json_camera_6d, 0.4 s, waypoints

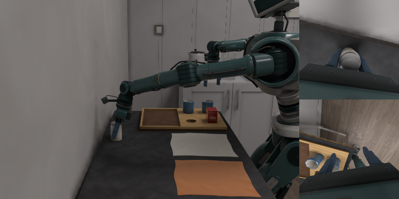R 353 -90 1881, 0 97 26, 88 -12 47, 82. L -151 145 1460, -30 92 25, 1 -25 97, 48. Base. Camera 543, 0 -97 -25
{"right": {"position": [0.353, -0.090, 1.881], "rotation": [-0.483, -0.231, 0.845, 0.876, -0.122, 0.467], "gripper": 0.082}, "left": {"position": [-0.151, 0.145, 1.460], "rotation": [-0.953, -0.295, -0.064, 0.014, -0.255, 0.967], "gripper": 0.048}, "base": [0.000, 0.000, 0.000]}

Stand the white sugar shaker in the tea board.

{"right": {"position": [0.353, -0.090, 1.881], "rotation": [-0.483, -0.231, 0.845, 0.876, -0.121, 0.467], "gripper": 0.082}, "left": {"position": [-0.094, 0.106, 1.481], "rotation": [-0.953, -0.297, -0.065, 0.014, -0.255, 0.967], "gripper": 0.039}, "base": [0.000, 0.000, 0.000]}
